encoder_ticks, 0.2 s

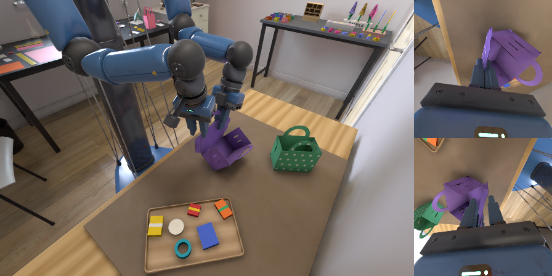R joints -14 12 94 11 -105 -94, 487 -72 175, -3 19 -98, -94 -35 -4, 24. L joints -14 9 87 19 -92 -75, 482 37 127, 0 -34 -94, 100 -1 0, 5. Torso joints 824. Base. Camera 768 -385 552, -45 56 -69, 77 64 2
1891,2184,3121,2177,852,983,24,1885,2155,3042,2269,1005,1198,5,824,0,0,2048

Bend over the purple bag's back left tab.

1919,2159,3144,2259,881,1161,26,1885,2155,3041,2269,1005,1198,6,824,0,0,2048
